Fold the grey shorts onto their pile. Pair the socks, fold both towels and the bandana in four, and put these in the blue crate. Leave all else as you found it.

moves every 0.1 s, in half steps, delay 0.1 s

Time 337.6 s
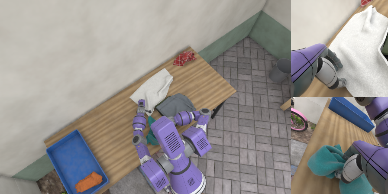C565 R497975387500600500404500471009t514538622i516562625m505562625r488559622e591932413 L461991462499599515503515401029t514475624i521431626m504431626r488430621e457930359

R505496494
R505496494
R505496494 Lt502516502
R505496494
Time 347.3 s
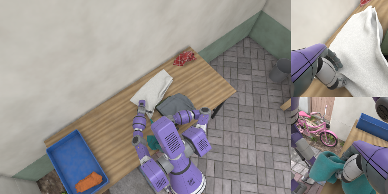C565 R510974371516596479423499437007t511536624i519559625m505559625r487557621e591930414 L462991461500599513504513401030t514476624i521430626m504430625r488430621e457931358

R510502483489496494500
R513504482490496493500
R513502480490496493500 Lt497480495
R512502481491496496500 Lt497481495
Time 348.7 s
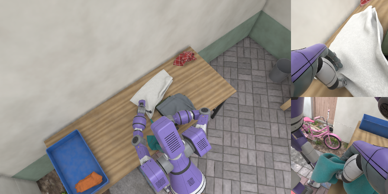C565 R512975369521594472424498435007t509535624i519558625m505558625r487557621e591931414 L462991461500599513504513401031t515476625i521430626m504430625r488430621e457930358

R514502478491496496500 Lt497481496
R515504476492496494500
R514504475492496494500
R514504475489496494500
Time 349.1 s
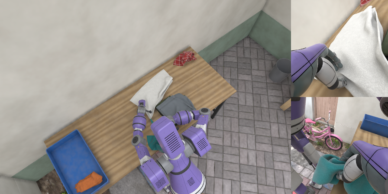C565 R513976367522593471425497434007t507535624i519556625m505558625r487558621e591931414 L462991461500599513504513401031t515477625i521430626m504430625r488430621e457930358

R516504475489496494500m500488494
R516504475491496496500t514541479i500479490
R510504487495498496500 Lt498489497
R507504490495498496500 L494524501t499495499
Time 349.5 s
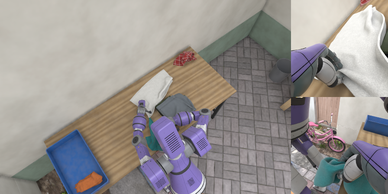C565 R516976363525591467426496433003t506537623i520554624m504558625r488557621e592932413 L462992461500599514503514401019t513465622i521430626m504430625r488430621e457931358

R507504490495498496500 L494526501t499497499
R507504490495498496500 L494528501t499500500
R506504492495498496500 Lt500501501
R506504492494498498500 L494530498t500502501
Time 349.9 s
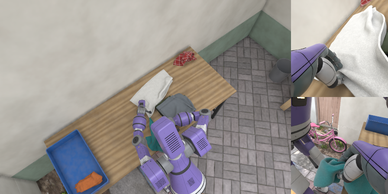C565 R517977362527590465426496433003t506537623i521554624m504557625r488557621e592932412 L462992461500599515503515401021t513467622i521430626m504430625r488430621e457931358

R503502492494498498500 Lt501503502
Lt501505502
Lt501506502
Lt501508502
Lt501509503
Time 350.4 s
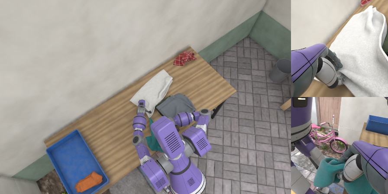C565 R517977362527589464426495433003t506537623i521554624m504557625r488556621e592933412 L461992462500599515503515401023t514469623i521430626m504430625r488430621e457930358

R501500498 Lt501510503
R495500506500500500500 L496532495t502511503
R489498514504502501500 Lt502512503
R484494518506504502500 Lt503512503
R482492521508506503500 Lt503513503
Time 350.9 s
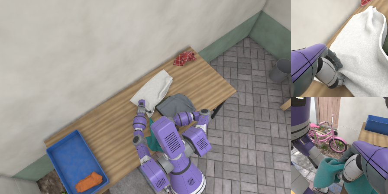C565 R516977363526590465426496433003t506537623i521554624m504558625r488556621e591933413 L461992462499599515503515401024t514470623i521430626m504430625r488430621e458930359

R479492524509508504500 Lt503514503
R477490528511510506500 Lt503515503
R475490526514510505500 Lt504516503
R474490528514510505500 Lt504517503
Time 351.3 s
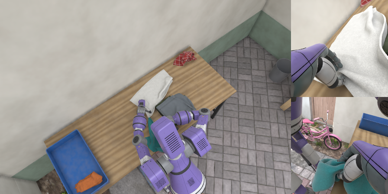C565 R511975368521593470422498437003t506538623i521554624m504558625r488557621e590932414 L461991462499599515503516401025t514470623i521430626m504430625r488430621e458930359

R474490528511508506500 Lt504518503
R477490528511508506500 L496536492t504519503
R478492526512508504500 Lt505519502
R482494521509508504500 Lt505520502
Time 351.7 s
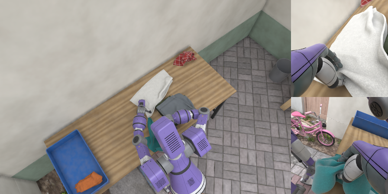C565 R506973374516596478418500443003t506538623i521554624m504558625r488557621e589931415 L461991462499599516503516401025t514471624i521430626m504430625r488430621e458930359

R485496516508506503500 Lt505521502
R490498513506504502500 Lt505522503
hold
L499538492t505523503
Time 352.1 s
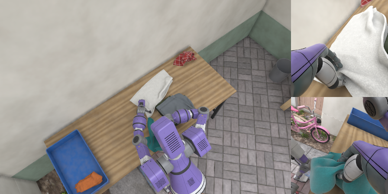C565 R503972377513598483416502446003t506537623i521553624m504558625r488557621e588930416 L461991462499599516503516401026t515471623i521430626m504430625r488430621e458930359

hold
L497538490t505523502
Lt506524502
Lt506525502
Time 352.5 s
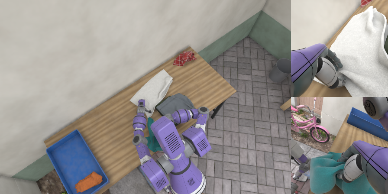C565 R503972377512598483415502447003t506537623i521553624m504558625r488557621e588930416 L461991462499599516503516401027t515472624i521430626m504430625r488430621e458930359

Lt506525502
R498500503 L497518490t506526502
R496496505 L496484492t506527502e467492490
R495494506502502501500 L492458494497500500500e454470495
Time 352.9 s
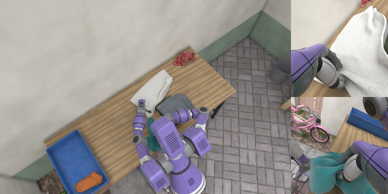C565 R503972378513598483415502447003t506537623i521553624m504558625r488557621e588930416 L461990462499599515503515401036t518482626i521430626m504430625r488430621e457930359

R494494508503502502500 L492438497496504499500t501509499e456454499
R494496508506504502500 L484430485491506498500t496485499e452452497
R493498510506506502500 L466428472486506499500t495479499e447456488
R493500510504506501500 L452434461484508498500t495481499e444462481
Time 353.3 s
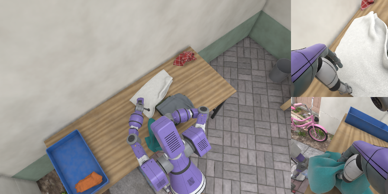C565 R502970379511598486414502449003t506537623i521553624m504558625r488557621e588930416 L458977460499600510500510400045t518491626i521430626m504430625r488430621e447922358

R493498510504504501500 L442438454484508498500t498494499i500498500m500497500r500497500
R493496510505504504500 L443450450487508500500t499499499
R493498510503506502500 L446460449493506500500r500498500
R491496508504506501500 L446466449496504499500
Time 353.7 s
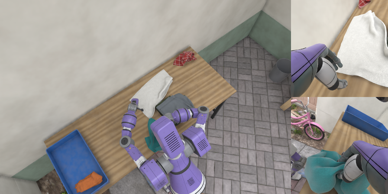C565 R500970382509599488412502452003t506538623i522553624m504558625r488557621e587929416 L446965449500600500495500400036t515479624i521428626m504428625r488427621e435915352

R490494507504504501500 L445468446497504500500
R490492507503504502500 L442470441e448486443
R488492506503504502500 L443474440498504499500e452486441
R486492505504504501500 L442476437e456490439
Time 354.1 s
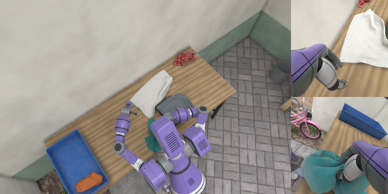C565 R498968384507599490411502455003t505538623i522553624m504558625r488557621e587929417 L434958437499600499493499400036t515479624i521428626m504427625r488427621e424912341

R486490505504504501500 L439478434498502499500i500499500e459492434
R486488505503504502500 L440480433498504499500t500502500i500497500m500498500r500497500e464492435
R485486504503504502500 L442480431e468492433
R482486504502506501500 L441482428500502500500m500498500r500498500e472492431
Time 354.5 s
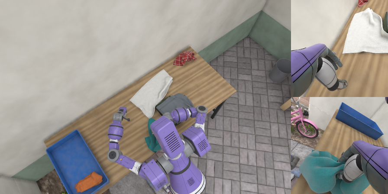C565 R494966385505600492410502457003t505538623i522553624m504558625r488557621e584929418 L421953423500600499490499401038t515480624i521426626m504427625r488426621e415910328

R482486504503506502500 L443484430500504500500
R481486506504504501500 L442486427
R479486504504504501500 L445488426498504499500
R477484508 L447488430
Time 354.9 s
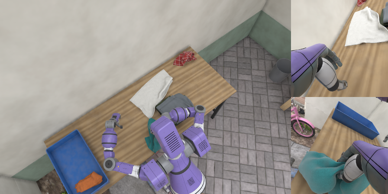C565 R490963386504600494408502460002t505538623i522553624m504557625r488557621e580929419 L409949408499600500488499401041t515481624i521425626m504425625r488425622e409909313

R477482508503504502500 L449490432
R472482507503506502500 L451490428
R468482506503506502500 L458492429498498499500
R460478507503506502500 L459492424498494499500e498484433
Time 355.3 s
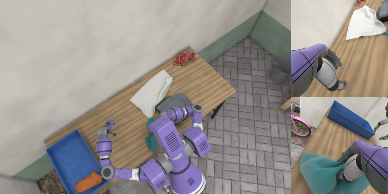C565 R485959387502600496407501464002t505538623i522553624m504558625r488557621e575929420 L398947392500600499487499401041t515481624i521425626m504425625r488425622e407907299

R452476507504506501500 L463494422500494500500e500482430
R445472506504506501500e442488511 L466494419500494500500e505484426
R442470507503506502500 L470494417498494499500
R442470507 L472494421
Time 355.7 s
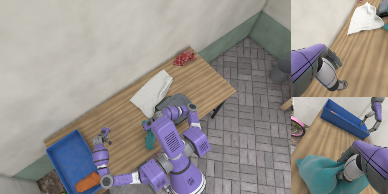C565 R474953389501600499405501468002t505538623i522553624m504558625r488557621e564928422 L390945375500600499492499400041t515481624i521425626m504425625r488425622e407904283

R450476503502504501500 L478498433500496500500
R459480504502504501500 L482500447
R470486503502504501500 L487500460500498500500
R483490502 L492500477498498499500
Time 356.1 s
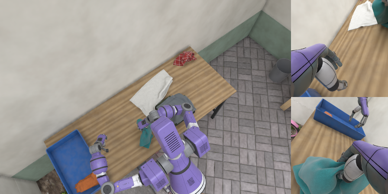C565 R464948390500600499405500470002t505538623i522553624m504558625r488557621e552926422 L385945361500600500494500400041t515481624i521425626m504425625r488425622e409901271

R494496501
R499500502 L498500499
L500500500
hold
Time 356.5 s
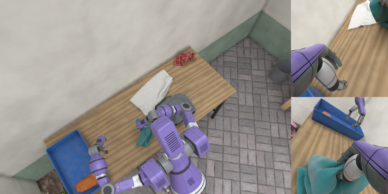C565 R462948391500600500404500471002t505538623i522553624m504558625r488557621e550925422 L384945359500600499495499400041t515481624i521425626m504425625r488425622e410901269

hold
R501500498
hold
R501500498
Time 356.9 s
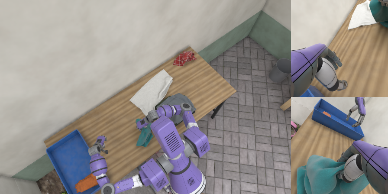C565 R462948390500600500404500471002t505538623i522553624m504558625r488557621e550925422 L384945359500600499495499400041t515481624i521425626m504425625r488425622e410901269

hold
hold
hold
R491506496
R479512492
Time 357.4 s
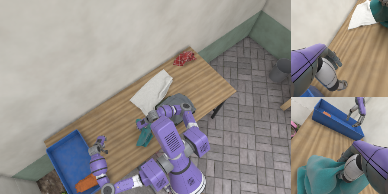C565 R462948390500600500404500471002t505538623i522553624m504558625r488557621e550925422 L384945359500600499495499400041t515481624i521425626m504425625r488425622e410901269

R467518488
R458522486
R456528485
R456532485502502501500
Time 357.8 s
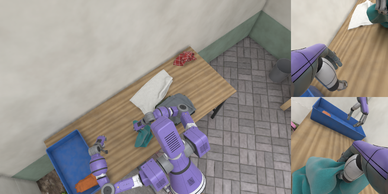C565 R454952387500600499404500471002t505538623i522553624m504558625r488557621e544927420 L384945359500600499495499400041t515481624i521425626m504425625r488425622e410901269

R456536485
R456536485
R460538487
R461542488
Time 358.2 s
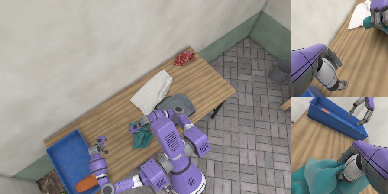C565 R445960384500600500404500471002t505538623i522553624m504558625r488557621e536930416 L384945359500600499495499400041t515481624i521425626m504425625r488425622e410901269

R464544491
R466546489
R466546489
R469548492
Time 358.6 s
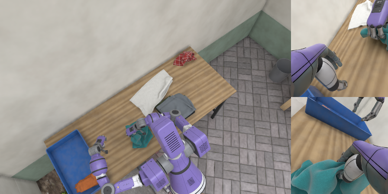C565 R437970382500600500404500471002t505538623i522553624m504558625r488557621e530934411 L384945359500600499495499400041t515481624i521425626m504425625r488425622e410901269

R473546492
R479540494
R485532496
R490522497
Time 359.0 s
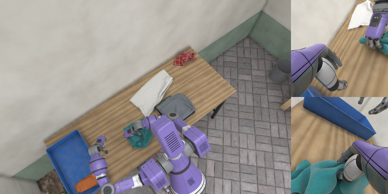C565 R432979381500600500404500471002t505538623i522553624m504558625r488557621e526937406 L384945359500600499495499400041t515481624i521425626m504425625r488425622e410901269

R494510498
hold
R500500500
hold
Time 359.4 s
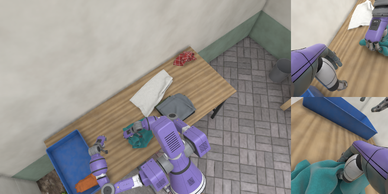C565 R430981380500600500404500471002t505538623i522553624m504558625r488557621e525938405 L384945359500600499495499400041t515481624i521425626m504425625r488425622e410901269

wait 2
Rt515538480
Rt513530487i498487494m500491496r500497499
Rt511512497i499498499m500497499r500500499
Rt510499501i500505501m500501500r500502500
Rt511497501i501505501m500501500
Rt512498501i500504500
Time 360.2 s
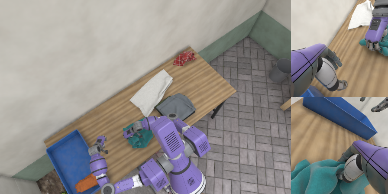C565 R431981380500600500404500471006t506536623i521556625m504559625r487559621e525938405 L384945359500600499495499400041t515481624i521425626m504425625r488425622e410901269

Rt509498501i500503500m500501500r500502500
Rt507498500i500504500m500503500r500503500
Rt504498500r500503500
Ri500502500
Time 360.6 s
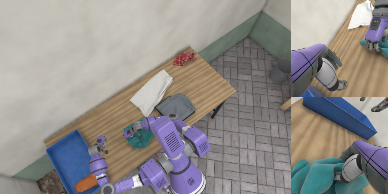C565 R431981380500600500404500472015t518531625i521562626m504561625r487561621e525938405 L384945359500600499495499400041t515481624i521425626m504425625r488425622e410901269

Rt500497500i500503500m500502500r500503500
R500498500t499496499m500503500r500504500
Rt498496499i500501500
Rt497499500
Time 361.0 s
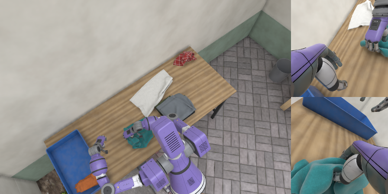C565 R431981380500600500404500472022t519528625i521566626m504564625r487564621e525938405 L384945359500600499495499400041t515481624i521425626m504425625r488425622e410901269

Rt497498500i500502500m500503500r500503500
Ri500503500m500504500r500503500
R500498500t499498500r500503500
R500498500501498498500t499496500i500505500m500505500r500505500
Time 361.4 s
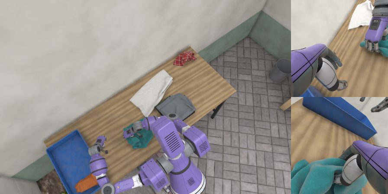C565 R430981380500600500404500472027t516525624i521568626m504568625r487568621e525938405 L384945359500600499495499400041t515481624i521425626m504425625r488425622e410901269

R500496500t499497500i500503500m500502500r500503500
R500496500500500500500t500494500i500506500m500506500r500506500
R500494500t500498500i500502500m500502500r500502500
R502484501t500493500i500506500m500507500r500506500
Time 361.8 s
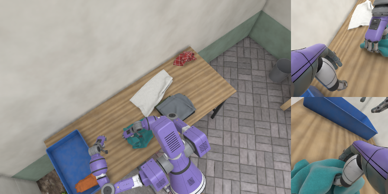C565 R431980380500600501404501471035t515522624i521572626m504572625r487573621e525938405 L384945359500600499495499400041t515481624i521425626m504425625r488425622e410901269

R502466501500502500500t500498500i500502500m500502500r500502500e499482514
R505440504500504500500t500493500i500507500m500507500r500507500
R510420507500504500500t500494500i500506500m500506500r500506500
R516422509500506500500
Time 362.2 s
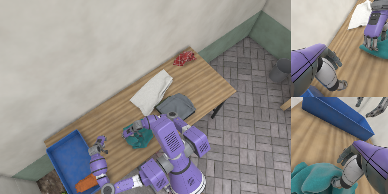C565 R431973381500600501404500473045t515517624i521577626m504578625r487578621e525935408 L384945359500600499495499400041t515481624i521425626m504425625r488425622e410901269

R520436513500508500500
R536446519498510499500
R551452526498512499500
R567458530500512500500
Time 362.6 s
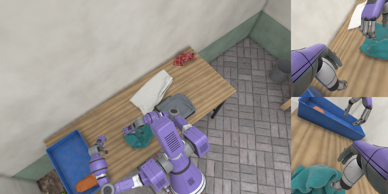C565 R436958384500600500402500478056t515512624i521582626m504583625r487583621e528929413 L384945359500600499495499400041t515481624i521425626m504425625r488425622e410901269

R580462537501512498500t500502500i500498500m500498500r500498500
R589466541500514497500t501506500m500499500
R592470544498514499500t500501500m500498500e586484532
R590476543498512499500
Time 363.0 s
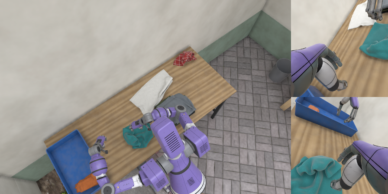C565 R453949391500600501401500488053t515513624i521581626m504582625r487582621e542928420 L384945359500600499495499400041t515481624i521425626m504425625r488425622e410901269

R590480543501512498500t500498500
R586486539501512498500
R580490537498512499500t500502500i500498500m500497500r500498500
R580492540498512499500t500505500i500497500m500498500
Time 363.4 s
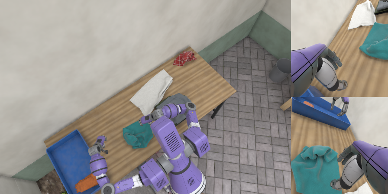C565 R472945400499600501400499498052t515513624i521581626m504581625r487581621e562924424 L384945359500600499495499400041t515481624i521425626m504425625r488425622e410901269

R580492540500510497500t500502500i500498500m500498500r500498500
R578494539500510497500t500506499i500496499m500498499
R578494539500512500500t500499500i500500499m500499500
R571496536500510500500i500501500
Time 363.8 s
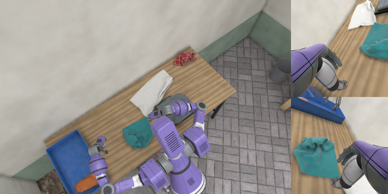C565 R490943409500600500400500506046t515517624i521578626m504578625r487579621e582920422 L384945359500600499495499400041t515481624i521425626m504425625r488425622e410901269

R560498530498508499500
R546500522498508499500
R531500516
R516500509
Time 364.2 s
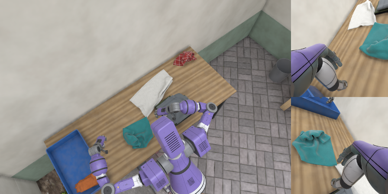C565 R503942415500600500401500513047t515516624i521579625m504578625r487579622e599913417 L384945359500600499495499400041t515481624i521425626m504425625r488425622e410901269

hold
hold
hold
R488504496500502500500
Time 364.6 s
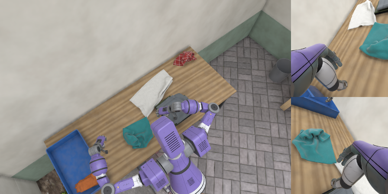C565 R505942416500600500401500514047t515516624i521579626m504578625r487579622e602912416 L384945359500600499495499400041t515481624i521425626m504425625r488425622e410901269

R472508491500504500500
R457514488501506498500e451526518
R445518484501508498500
R438522483500508500500
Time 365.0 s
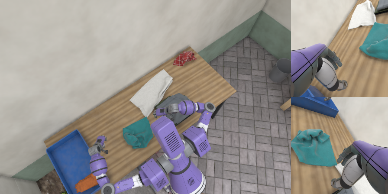C565 R498945414501600500401501517047t515516624i521579626m504578625r487579622e595916419 L384945359500600499495499400041t515481624i521425626m504425625r488425622e410901269

R434524481500508500500
R433524480502508501500
R431526478502508501500
R433526480500508500500
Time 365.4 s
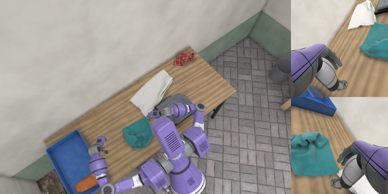C565 R484950410501600500403501523047t515516624i521579626m504578625r487579622e579924422 L384945359500600499495499400041t515481624i521425626m504425625r488425622e410901269

R434526481500508500500
R436526479502510501500
R434526478500510503500
R431526478500510503500
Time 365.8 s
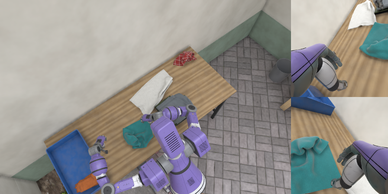C565 R469956406501600500405501530047t515516624i521579626m504578625r487579622e562931421 L384945359500600499495499400041t515481624i521425626m504425625r488425622e410901269

R430528477500510500500e429516484
R428526476500510500500e429510482
R426526475502510501500
R426528475502512501500
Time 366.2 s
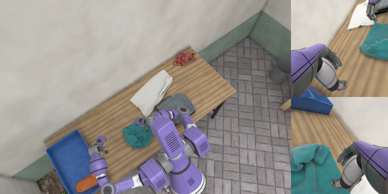C565 R454962401501600500407501537047t515516624i521579626m504578625r487579622e546934417 L384945359500600499495499400041t515481624i521425626m504425625r488425622e410901269

R430530477502512501500
R438534479502510501500
R450536483499510502500
R466540489499508502500
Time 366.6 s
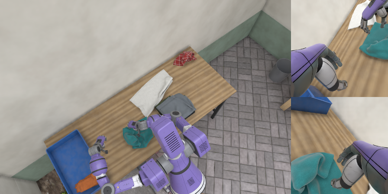C565 R439968396501600500410501545047t515516624i521579626m504578625r487579622e532937410 L384945359500600499495499400041t515481624i521425626m504425625r488425622e410901269

R479542494502506501500
R491536498
R496530499
R498516499
